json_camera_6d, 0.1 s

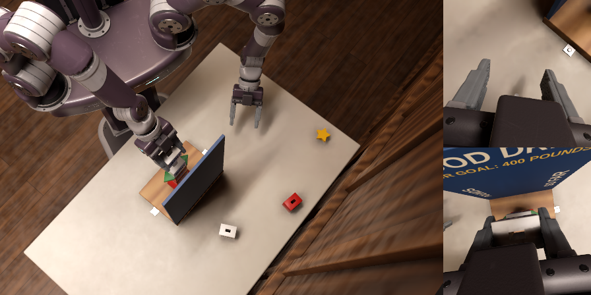R -133 27 1210, 35 54 77, -63 74 -23, 56. L 75 -84 1490, -9 88 47, -99 -12 2, 71. Base. Camera 1487, 1 -30 -96
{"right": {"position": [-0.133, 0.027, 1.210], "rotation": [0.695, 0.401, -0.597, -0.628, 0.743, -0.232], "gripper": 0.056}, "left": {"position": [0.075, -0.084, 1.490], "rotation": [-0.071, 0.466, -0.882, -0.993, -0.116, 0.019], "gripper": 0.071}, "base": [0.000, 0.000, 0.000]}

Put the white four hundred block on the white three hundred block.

{"right": {"position": [-0.130, 0.028, 1.215], "rotation": [0.680, 0.389, -0.621, -0.635, 0.736, -0.234], "gripper": 0.049}, "left": {"position": [0.075, -0.084, 1.489], "rotation": [-0.071, 0.466, -0.882, -0.993, -0.116, 0.019], "gripper": 0.071}, "base": [0.000, 0.000, 0.000]}
